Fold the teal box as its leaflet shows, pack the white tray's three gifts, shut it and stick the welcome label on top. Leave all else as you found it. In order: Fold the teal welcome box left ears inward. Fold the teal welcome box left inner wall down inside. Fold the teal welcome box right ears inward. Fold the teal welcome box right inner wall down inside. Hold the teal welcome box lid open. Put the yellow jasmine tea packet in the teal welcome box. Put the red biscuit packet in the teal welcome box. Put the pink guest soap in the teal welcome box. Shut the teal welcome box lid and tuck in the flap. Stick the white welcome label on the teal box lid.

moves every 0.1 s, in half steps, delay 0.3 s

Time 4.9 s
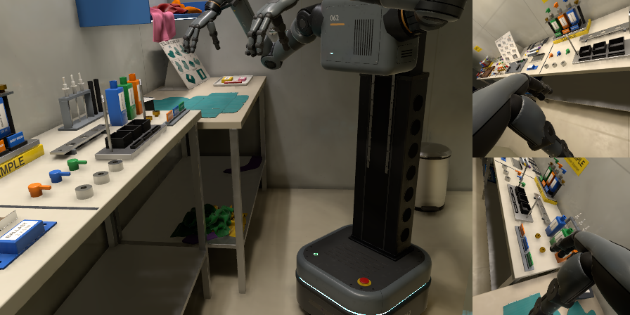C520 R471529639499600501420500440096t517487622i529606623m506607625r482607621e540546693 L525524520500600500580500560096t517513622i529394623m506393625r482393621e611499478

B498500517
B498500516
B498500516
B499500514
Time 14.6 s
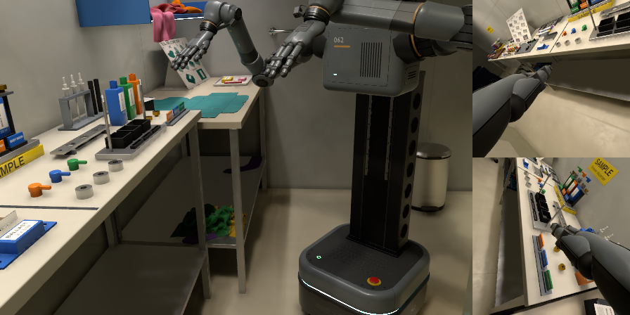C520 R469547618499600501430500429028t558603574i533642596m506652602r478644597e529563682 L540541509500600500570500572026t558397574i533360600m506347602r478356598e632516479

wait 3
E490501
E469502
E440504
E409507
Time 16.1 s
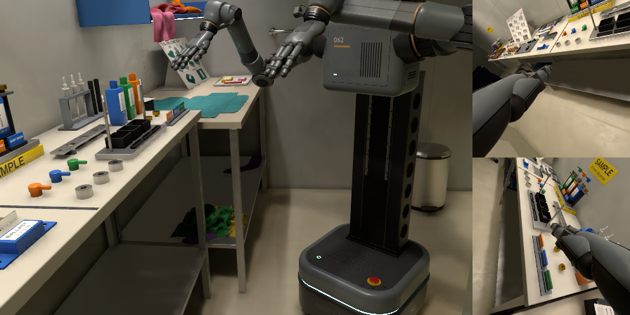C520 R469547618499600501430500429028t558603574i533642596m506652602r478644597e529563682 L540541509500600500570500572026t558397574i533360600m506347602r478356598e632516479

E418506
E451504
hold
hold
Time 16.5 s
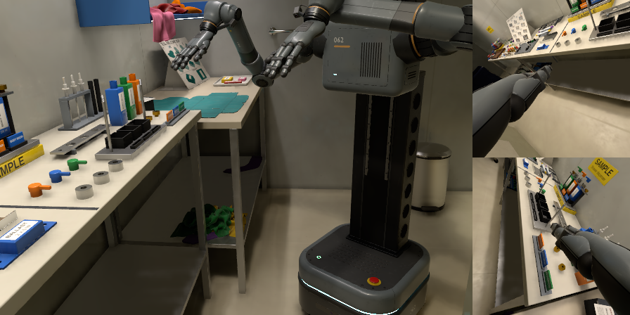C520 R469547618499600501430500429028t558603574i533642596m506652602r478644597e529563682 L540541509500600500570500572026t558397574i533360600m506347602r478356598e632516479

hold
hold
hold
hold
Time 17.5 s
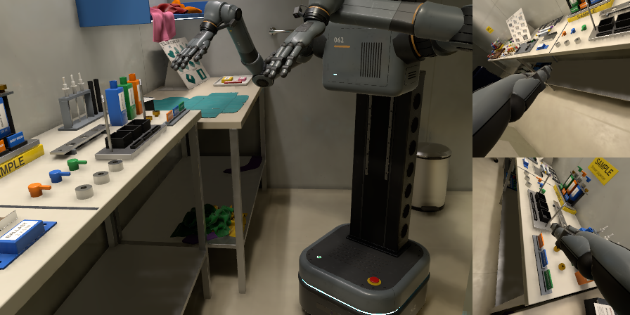C520 R469547619499600501429500429028t558603574i533642596m506652602r478644597e529563682 L540542510501600500570499571026t558397574i533360600m506347602r478356598e633516480

B462501464
L501498503 B456502459
B450502453
B444503448
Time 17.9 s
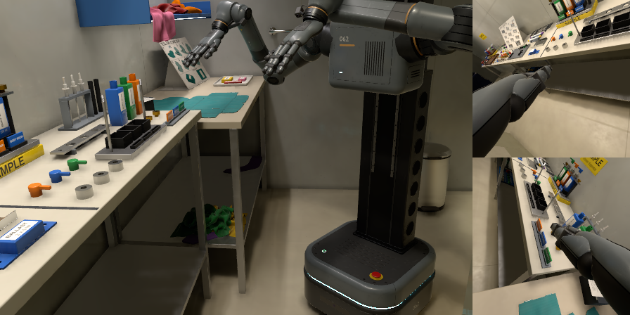C520 R479547640499600501424500435028t558603574i533642596m506652602r478644597e542563695 L541542524501600500576499565026t558397574i533360600m506347602r478356598e631516486

B440503445
R504498502 B436504440
L502500501 B434504438
B431504436
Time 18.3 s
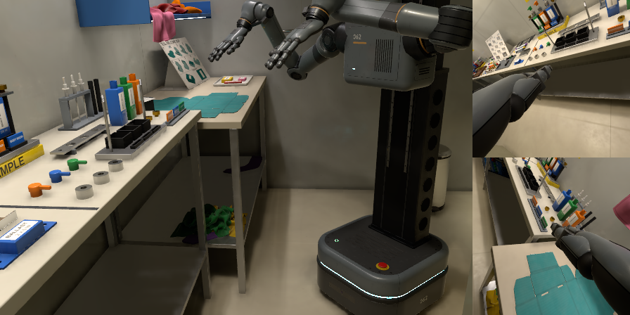C520 R503547675500600501415500447028t558603574i533642596m506652602r478644597e571563719 L547542552501600500584499554026t558397574i533360600m506347602r478356598e630516500

B429504435
B428505434
B429505433
B430505435
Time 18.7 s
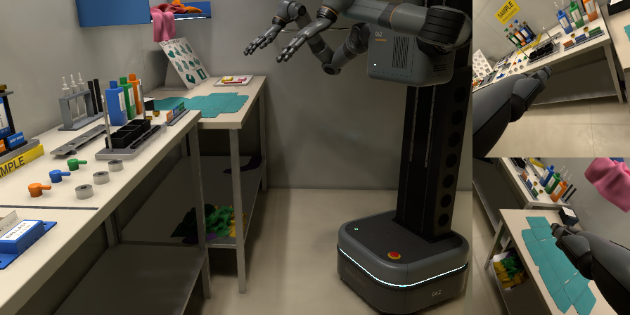C520 R541547715500600501407500464028t558603574i533642596m506652602r478644597e616563745 L560542586501600500593499536026t558397574i533360600m506347602r478356598e632516519

B431504437
B432504438
B435504440
B439504443
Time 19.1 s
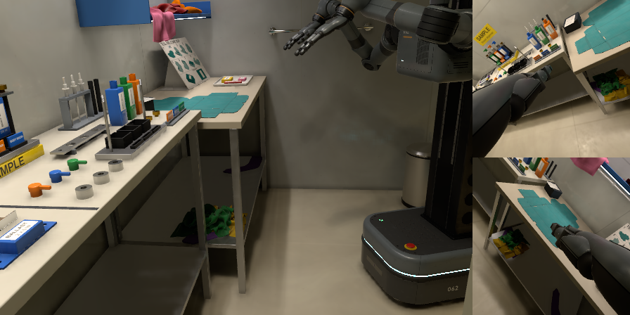C520 R589547749500600501401500484028t558603574i533642596m506652602r478644597e669563763 L582541619500600500599500517026t558397574i533360600m506347602r478356598e638516538

B444503449
B449503454
L497500496 B455502459
B460502464
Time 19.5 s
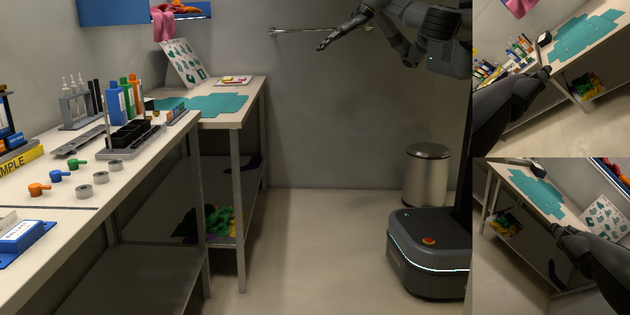C520 R638547770500600501400500502028t558603574i533642596m506652602r478644597e719563769 L607541644500600500600500498026t558397574i533360600m506347602r478356598e647516554

R498500499 L498500499 B467502470
B474502476
B481501484
R493500498 L495502497 B488501492
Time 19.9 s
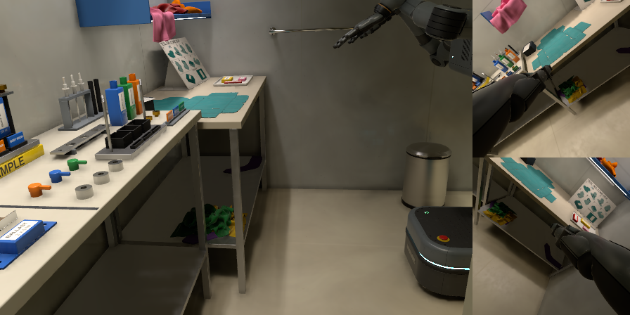C520 R672547779500600501401500515028t558603574i533642596m506652602r478644597e755563768 L626541657500600500599500486026t558397574i533360600m506347602r478356598e656516564

B496501496
B502501492
R496502501 B506501479
R499502503 L499502503 B509501462
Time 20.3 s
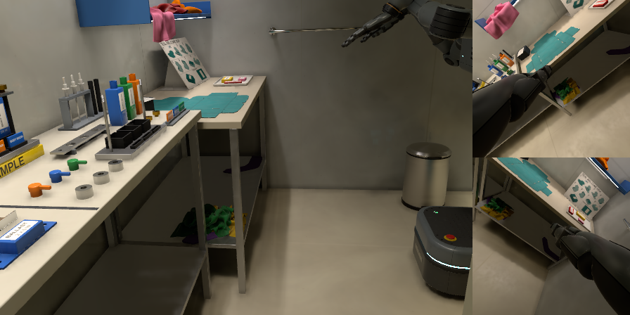C520 R685546781500600501402500519028t558603574i533642596m506652602r478644597e771563766 L634541661500600500598500482026t558397574i533360600m506347602r478356598e660516568

B513500448
R503500503 B516500437
L499500503 B519500430
R500502500 B521499423
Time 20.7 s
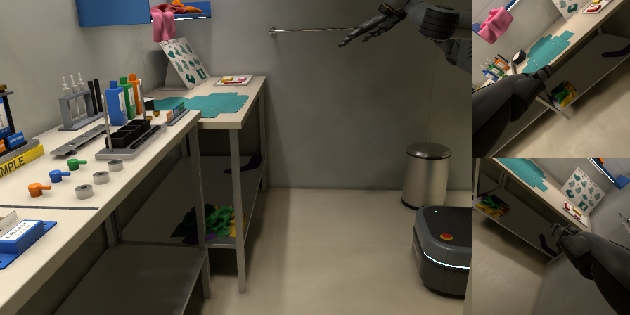C520 R690546786500600501403500525028t558603574i533642596m506652602r478644597e774563766 L632541669500600500597500476026t558397574i533360600m506347602r478356598e655516573

R503500501 B522499418
L502500503 B522499415
B522498418
B521498422
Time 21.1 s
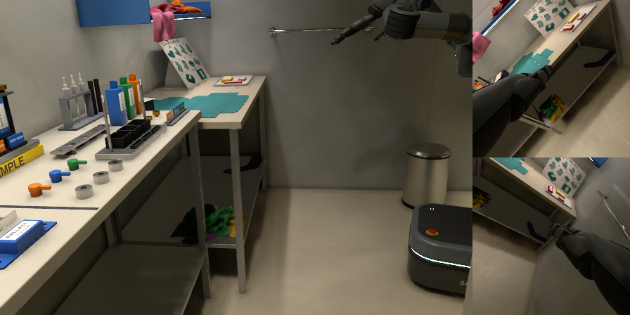C520 R710546798500600501410500543028t558603574i533642596m506652602r478644597e788563763 L630541696500600500591500458026t558397574i533360600m506347602r478356598e635516595

L499500499 B518499430
R499500499 B516499441
B513499453
B509499467
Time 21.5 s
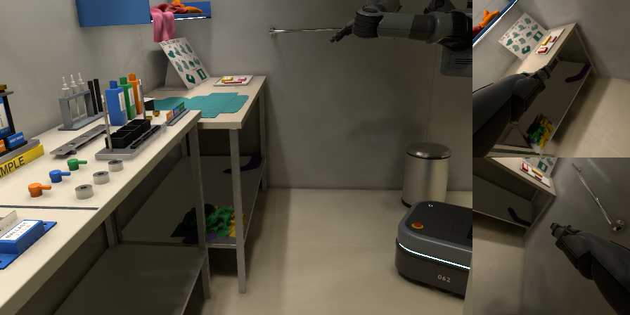C520 R737547808500600501421500562028t558603574i533642596m506652602r478644597e804563756 L635542726500600499579499439026t558397574i533360600m506347602r478356598e618516627

R498498499 L500500497 B505500483
R497498498 L499498494 B504500498
B509500510
B519500520
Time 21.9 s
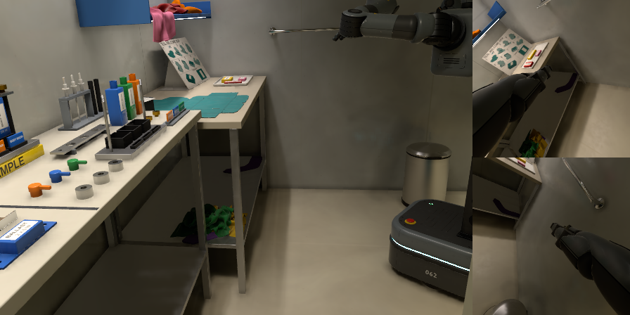C520 R752547811500600501430500571028t558603574i533642596m506652602r478644597e814563750 L641542741500600499571499429026t558397574i533360600m506347602r478356598e611516648

L493504502 B530500528
R491504505 B539501533
B546501540
B553502547
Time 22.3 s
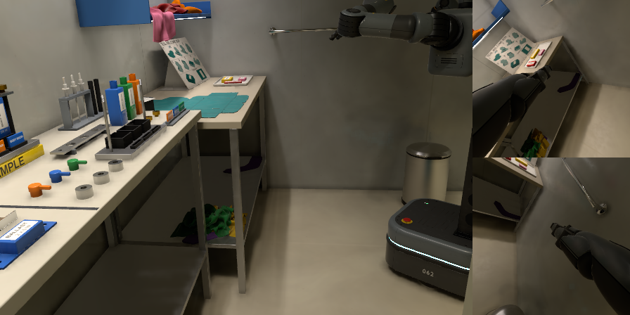C520 R742546814500600501427499568028t558603574i533642596m506652602r478644597e809563755 L635541740500600500573500432026t558397574i533360600m506347602r478356598e608516648

L497500497 B559502552
R494500500 B563503557
B567503561
B568504564
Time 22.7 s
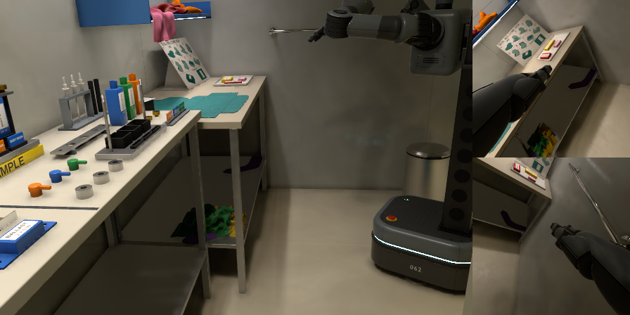C520 R705547828500600501419500558028t558603574i533642596m506652602r478644597e782563776 L609541741500600500582500442026t558397574i533360600m506347602r478356598e596516645

B568504563
B565504560
B563503556
R502498499 B559503553
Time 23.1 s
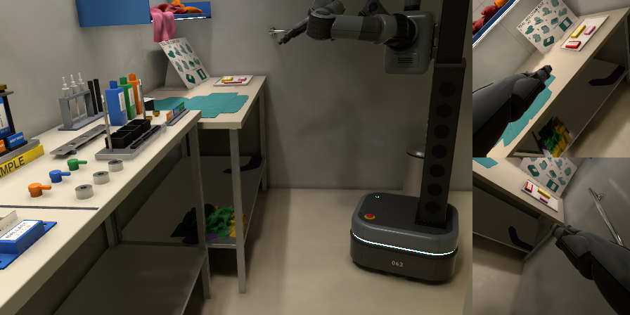C520 R651547839500600501409500542028t558603574i533642596m506652602r478644597e738563801 L573542734500600500591499459026t558397574i533360600m506347602r478356598e579516638

B553503549
B546502542
R506496498 B537501532
B528501524
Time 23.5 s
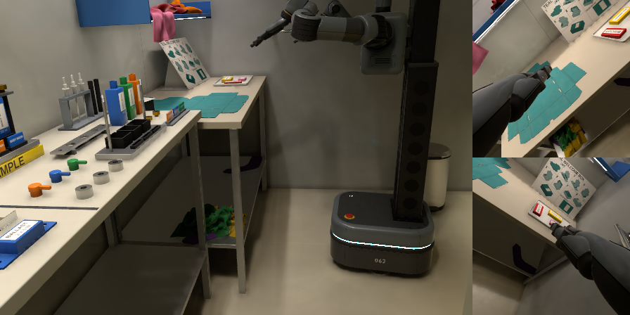C520 R601547839500600501403500526028t558603574i533642596m506652602r478644597e692563817 L542542723501600500597499475026t558397574i533360600m506347602r478356598e564516629

L507496502 B519501518
R506500500 L505498503 B509501509
hold
R506498500
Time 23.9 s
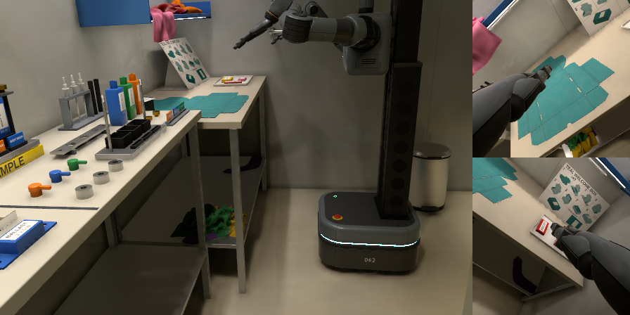C520 R574547835500600501401500516028t558603574i533642596m506652602r478644597e662563823 L525542714501600500599499484026t558397574i533360600m506347602r478356598e556516622

hold
hold
hold
hold
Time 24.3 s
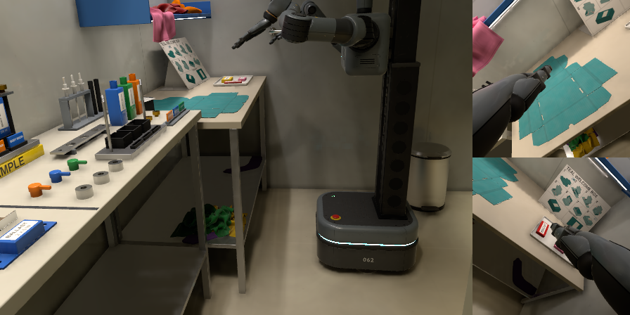C520 R573546835500600501401500516028t558603574i533642596m506652602r478644597e659563823 L525541714500600500599500484026t558397574i533360600m506347602r478356598e554516622

hold
hold
hold
B500500500
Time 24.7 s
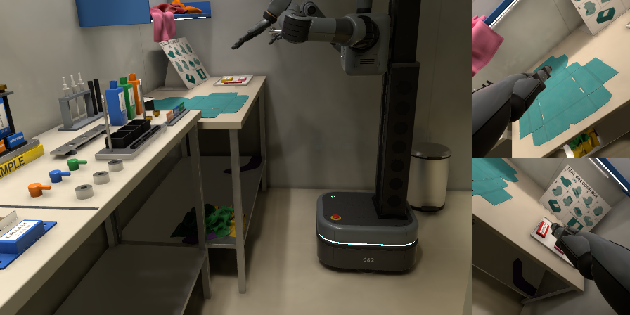C520 R572547835500600501401500516028t558603574i533642596m506652602r478644597e659563823 L524542714500600500599500485026t558397574i533360600m506347602r478356598e554516621

hold
L496502499499504498500
L489508497500510494500
L480514496501516489500e502524493
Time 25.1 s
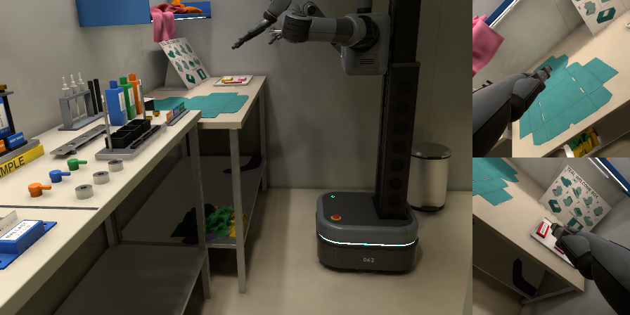C520 R572547835500600501401500516028t558603574i533642596m506652602r478644597e658563823 L524542713500600500599500485026t558397574i533360600m506347602r478356598e554516621

L471518494500522485500e500534494
L464522490502528485500e503536491
L456526486506532486500e509534483
L450530480511534488500e511542482
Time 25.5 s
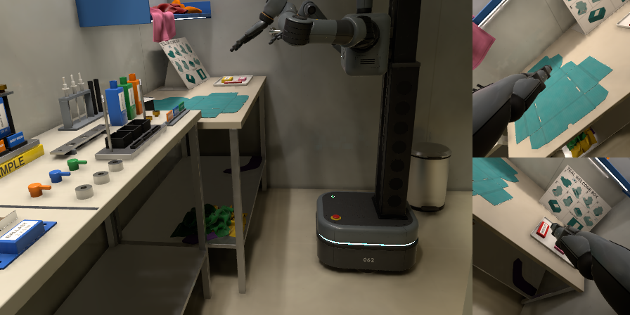C520 R572547835500600501401500516028t558603574i533642596m506652602r478644597e658563823 L522544713506600499597494476026t558397574i533360600m506347602r478356598e555518620

L441532472514536491500e513546481
L434538464517538495500e517552480
L430542455519536500500e519550480
L425546446523532507500e524548476
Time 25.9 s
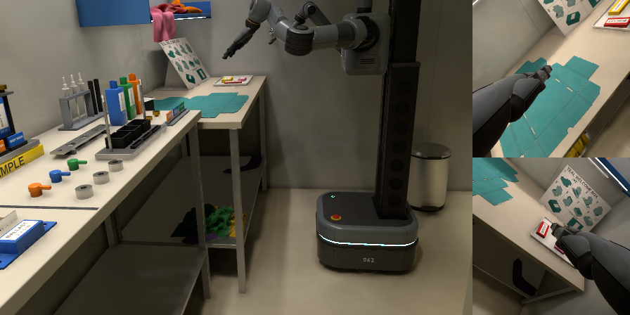C520 R572546835500600501401500516028t558603574i533642596m506652602r478644597e658563823 L512550710517599501587486452026t558397574i533360600m506347602r478356598e556526617

L424548436525528513500e526550477
L425552427522522518500
L427556420520516523500
L433554418516510526500
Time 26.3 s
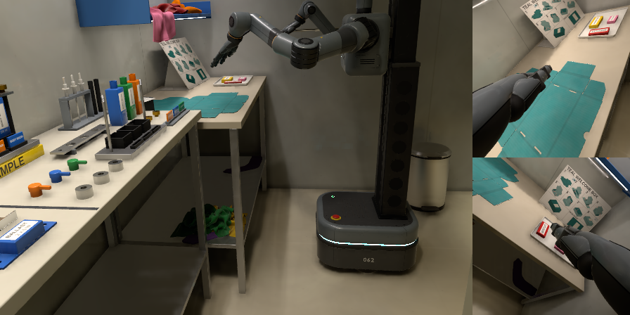C520 R572547835500600501401500516028t558603574i533642596m506652602r478644597e658563823 L496559700517598512571496430026t558397574i533360600m506347602r478356598e560537613

L441552416515506527500
L450550419510502524500
L458546425506498521500
L468538437503498518500
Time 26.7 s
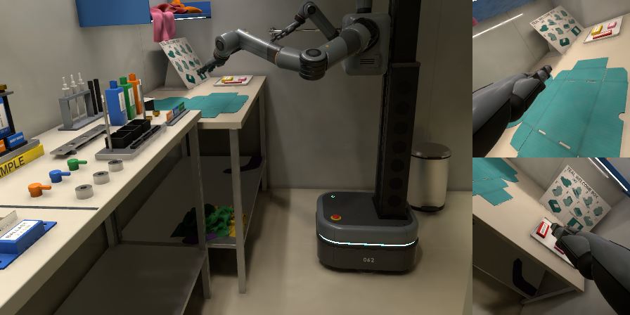C520 R572547835500600501401500516028t558603574i533642596m506652602r478644597e658563823 L481570683503597525561518423026t558397574i533360600m506347602r478356598e567546608

L479528452500498515500
L487516471501498510500
L495506489
L499500498
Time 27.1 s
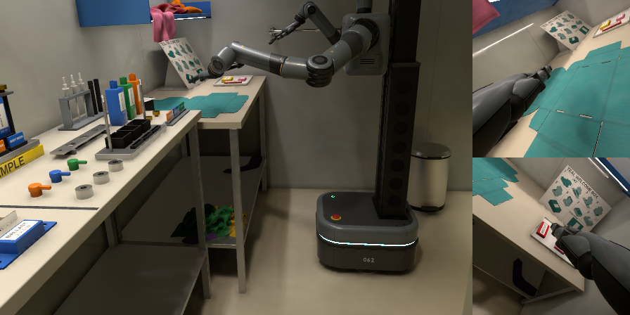C520 R572546835500600501401500516028t558603574i533642596m506652602r478644597e658563823 L472579668489595530558531425026t558397574i533360600m506347602r478356598e572552605

hold
hold
R491508484499496502500e513494500 L500504500
R481518466499490502500e523490499 L500508500
R468532445497482505500e513500496 L501512502
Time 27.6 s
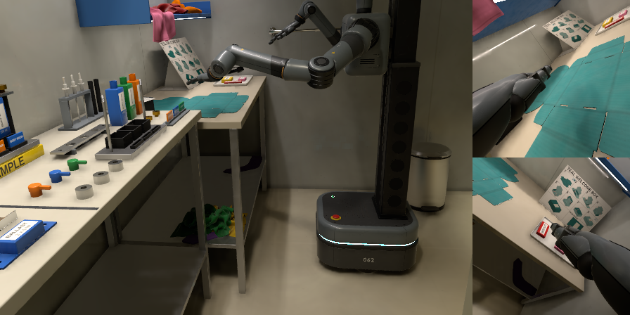C520 R572547835500600501401500516028t558603574i533642596m506652602r478644597e658563823 L471581665486594531557533425026t558397574i533360600m506347602r478356598e573553605

R456544426496476508500 L501516502498500501500
R451550417494474508500 L500520500
R451548415492474509500 L500518500
R450550413492472509500 L502518499
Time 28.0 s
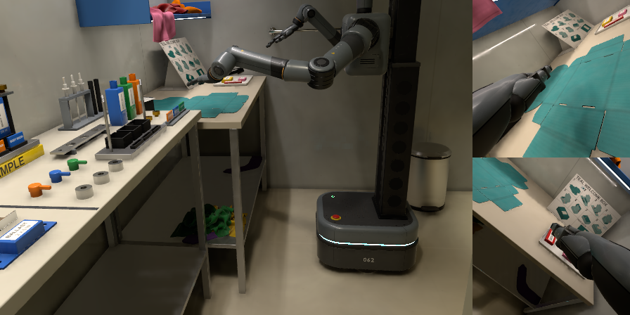C520 R567552826497600499400497506028t558603574i533642596m506652602r478644597e661562823 L471583666486594531557533425026t558397574i533360600m506347602r478356598e573554605

R448550413495472510500 L502518499
R449550415495474510500 L500518500
R449550415493474511500 L500520500
R448550413493472511500 L501520502
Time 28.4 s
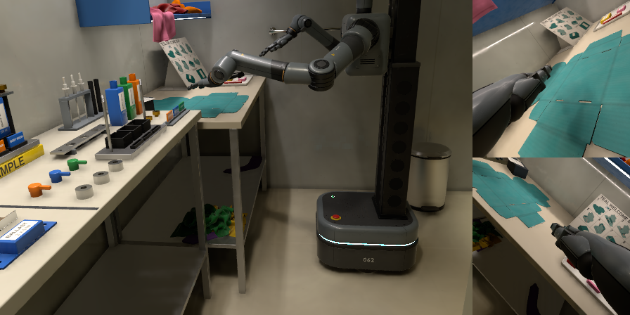C520 R556563807493600494401492485028t558603574i533642596m506652602r478644597e659566821 L471587666485594530557533425026t558397574i533360600m506347602r478356598e573555605

R448550413492472509500 L501518502
R446550414494472508500 L500518500
R446552414495474510500 L500518500
R446550414493474511500 L500518500
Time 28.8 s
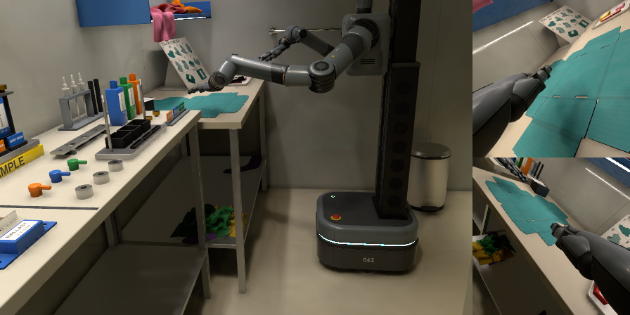C520 R544574788488599488407485466028t558603574i533642596m506652602r478644597e653569820 L471591666486594530557533425026t558397574i533360600m506347602r478356598e574557606

R448550413493472511500e444532473 L502518501
R448550413493472511500e440532468 L503518501
R446550414493474511500e439528466 L501518502
R447552416495474510500e436524463 L500520500
